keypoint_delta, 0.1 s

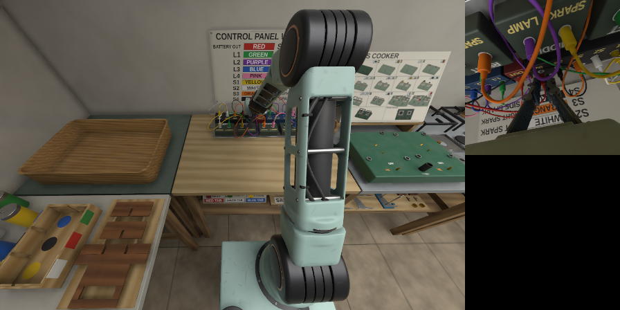R 102 491 731, 0 65 76, -100 0 0, 12. Base. Camera 565, 0 76 65, 100 0 0

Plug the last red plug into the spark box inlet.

R500511501488502498512502498
